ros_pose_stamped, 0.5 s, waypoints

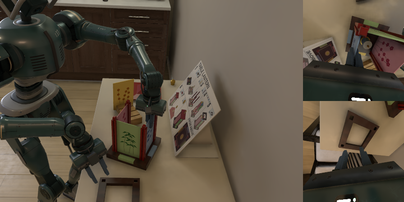R 554 -245 126, 38 6 -93, 39 89 22, 36. L 591 38 170, -1 0 -100, -99 -14 1, 2. Base. Camera 981 -742 895, -37 73 -57, 88 48 5
right_pose: {position: {x: 0.5542, y: -0.2449, z: 0.1263}, orientation: {x: 0.220, y: 0.956, z: 0.072, w: 0.180}}
right_gripper: {position: 0.0360}
left_pose: {position: {x: 0.5906, y: 0.0385, z: 0.1698}, orientation: {x: 0.755, y: -0.656, z: -0.004, w: 0.001}}
left_gripper: {position: 0.0023}
base: {forward: 0.0000, left: 0.0000, turn_left: 0.000}

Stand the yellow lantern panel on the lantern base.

right_pose: {position: {x: 0.5543, y: -0.2449, z: 0.1262}, orientation: {x: 0.220, y: 0.956, z: 0.072, w: 0.180}}
left_pose: {position: {x: 0.5906, y: 0.0383, z: 0.1716}, orientation: {x: 0.755, y: -0.656, z: -0.006, w: -0.003}}
left_gripper: {position: 0.0193}
base: {forward: -0.0001, left: 0.0000, turn_left: 0.000}
